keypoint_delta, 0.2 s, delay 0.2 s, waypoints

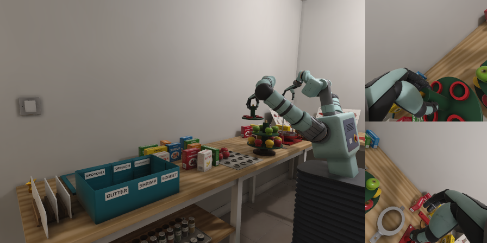R 843 67 1725, 0 100 0, -65 0 76, 51, tips 12 7 104, 18 71 105, 4 71 105. L 483 124 1476, 0 100 -1, 77 0 -64, 23, tips 13 -19 104, 18 -55 105, 3 -56 105. Base. Camera 479, 0 15 99, 100 -1 0

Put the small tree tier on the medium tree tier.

R501500500503500497497500504t500499500i500500500m499500500 L620509604490499511512499493t500488497i499506498m501506498 B500501499
